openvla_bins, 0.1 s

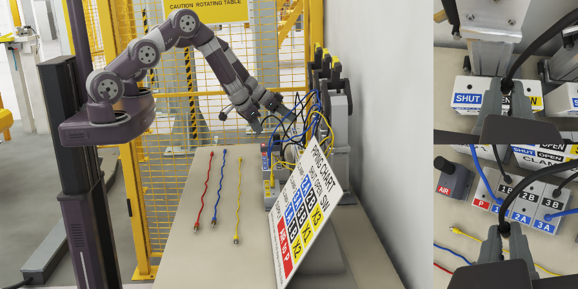R 153 -60 1743, 44 66 61, 45 43 -79, 13. L 314 -114 1922, 82 58 3, -18 31 -93, 14. Base. Camera 702, -8 -95 -31

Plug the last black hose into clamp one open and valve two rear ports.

128 128 130 128 128 127 0 130 129 128 128 128 128 0 128 128 128
